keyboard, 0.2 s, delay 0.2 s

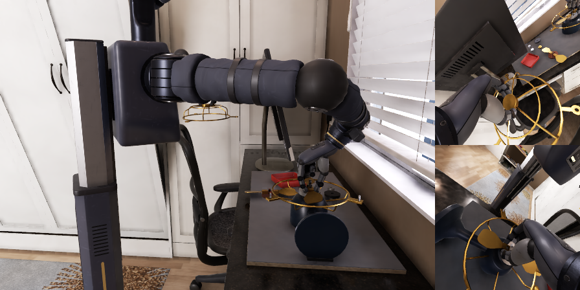R 254 318 806, 0 100 0, -99 0 16, 5, tips 14 33 125, 16 61 125, 6 45 63, -10 41 56, -22 42 51. L -54 129 1357, -1 100 0, -100 -1 8, 33, tips 15 -24 124, 23 -71 126, 7 -72 125, -10 -43 56, -22 -42 51. Base. Camera 454, 0 23 97, 100 2 0

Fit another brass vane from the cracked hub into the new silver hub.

R> z11 index -1 0 0 middle 0 -1 5 ring 0 0 5 little 1 -1 5 L> x15
